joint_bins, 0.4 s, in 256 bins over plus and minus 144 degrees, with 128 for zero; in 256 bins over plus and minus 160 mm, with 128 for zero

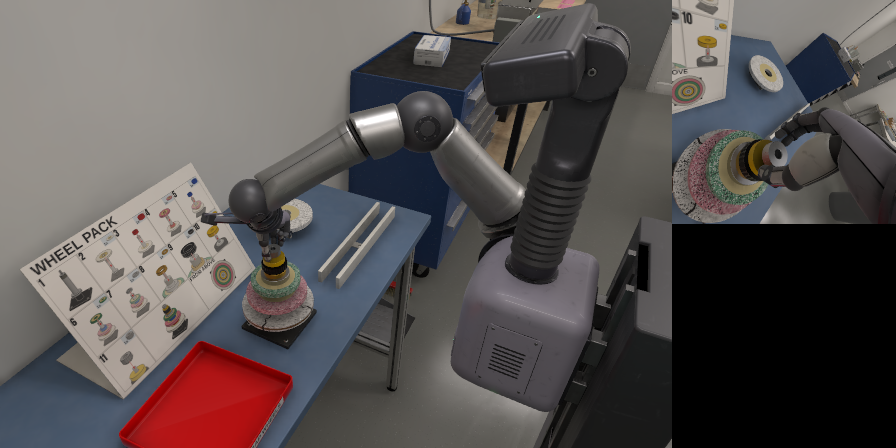R joints 142 -10 31 83 -48 -79 126, 512 -33 204, 1 0 -100, 23 -97 0, 37, tips 13 14 104, 20 64 105, 5 64 106, -8 34 55. Torso joints 726. Base. Camera 49 566 806, 38 -71 -59, -88 -47 0

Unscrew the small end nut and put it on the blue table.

127 128 128 126 129 126 130 119 128 128 128 128 128 128 128 128 128 128 128 128 128 128 128 128
